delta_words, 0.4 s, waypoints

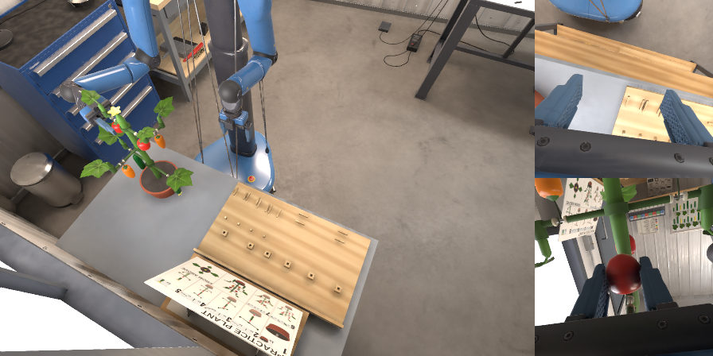R -530 798 660, 80 17 -57, 58 0 81, 38. L -136 933 728, 0 100 0, 93 0 -37, 94. Base. Camera 1158, -2 87 49, 100 2 0

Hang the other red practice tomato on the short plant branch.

R right 1 down 8 away 2 close 38 L right 0
